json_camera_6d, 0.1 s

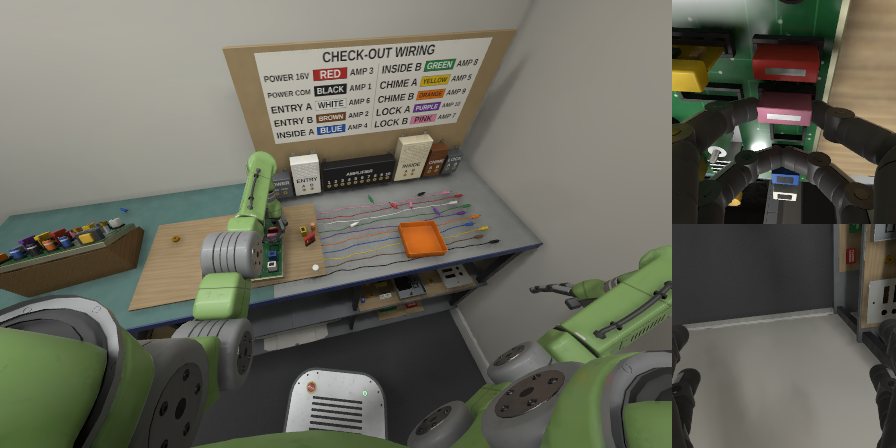R 565 233 561, 0 62 79, -12 -78 61, 126, tips 18 -74 147, 18 74 147, -18 74 147, -18 -74 147. L -226 48 790, -2 85 53, 99 -6 14, 29, tips 17 22 146, 18 -23 146, -18 -6 141, -18 4 141. Base. Camera 712, 0 -62 -79
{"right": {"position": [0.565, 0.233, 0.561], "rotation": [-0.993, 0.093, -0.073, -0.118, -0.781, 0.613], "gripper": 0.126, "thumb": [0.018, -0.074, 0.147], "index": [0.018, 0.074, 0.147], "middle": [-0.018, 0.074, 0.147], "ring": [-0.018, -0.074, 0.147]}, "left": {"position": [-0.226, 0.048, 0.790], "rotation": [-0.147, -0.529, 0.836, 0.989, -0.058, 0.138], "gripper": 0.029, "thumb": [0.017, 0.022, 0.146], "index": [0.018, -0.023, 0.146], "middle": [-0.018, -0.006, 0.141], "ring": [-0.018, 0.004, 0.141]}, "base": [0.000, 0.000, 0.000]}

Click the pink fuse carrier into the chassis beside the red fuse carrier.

{"right": {"position": [0.564, 0.232, 0.562], "rotation": [-0.993, 0.093, -0.072, -0.118, -0.780, 0.615], "gripper": 0.126, "thumb": [0.018, -0.074, 0.147], "index": [0.018, 0.074, 0.147], "middle": [-0.018, 0.074, 0.147], "ring": [-0.018, -0.074, 0.147]}, "left": {"position": [-0.227, 0.048, 0.791], "rotation": [-0.148, -0.524, 0.839, 0.989, -0.056, 0.139], "gripper": 0.014, "thumb": [0.018, -0.008, 0.132], "index": [0.018, 0.019, 0.124], "middle": [-0.018, 0.016, 0.128], "ring": [-0.018, -0.017, 0.127]}, "base": [0.000, 0.000, 0.000]}
